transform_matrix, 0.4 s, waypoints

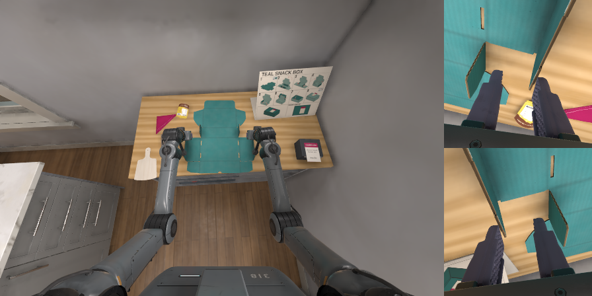R 602 -173 95, 44 10 -89, -1 99 11, 35. L 597 203 95, 44 -9 -89, -2 99 -11, 35. Base. Head 0 69. Camera 216 0 877, 36 0 -93, 0 -100 0
right matrix: -0.897 -0.011 0.441 0.602 0.038 0.994 0.102 -0.173 -0.440 0.108 -0.892 0.095; gripper: 0.035
left matrix: -0.896 -0.023 0.443 0.597 -0.068 0.994 -0.085 0.203 -0.438 -0.106 -0.892 0.095; gripper: 0.035
base: 0.000 0.000 0.000
head: -0.001 1.199

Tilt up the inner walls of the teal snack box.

right matrix: -0.898 -0.013 0.439 0.567 0.034 0.995 0.099 -0.168 -0.438 0.104 -0.893 0.106
left matrix: -0.899 -0.015 0.438 0.563 -0.058 0.995 -0.085 0.195 -0.434 -0.101 -0.895 0.106
